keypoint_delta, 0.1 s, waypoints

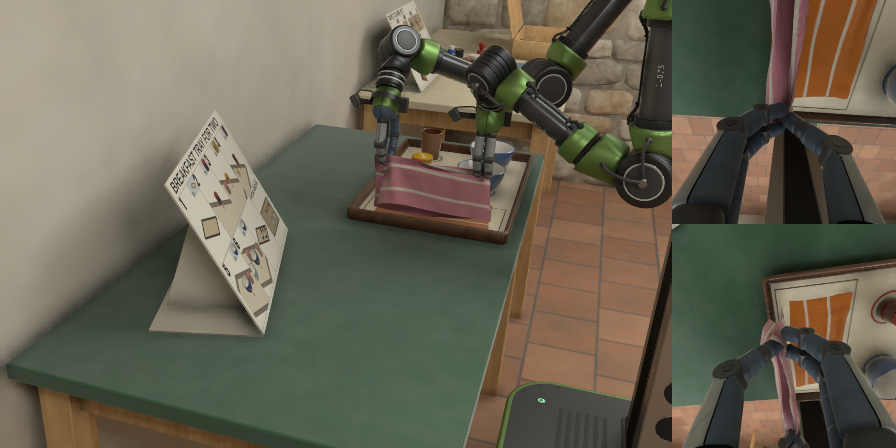R 124 544 1587, 0 100 0, 34 0 94, 0, tips 0 -8 146, 12 5 147, -12 5 147. L 330 544 1512, 0 100 0, 34 0 94, 0, tips 0 6 146, 12 -5 146, -12 -5 147. Base. Camera 696, 1 41 91, 100 -4 0

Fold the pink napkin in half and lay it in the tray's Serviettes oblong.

R510550540500500500500500500t500514493i500489495m500488495 L510550539500500502500500502t500487494i500509496m500509496 B500500500
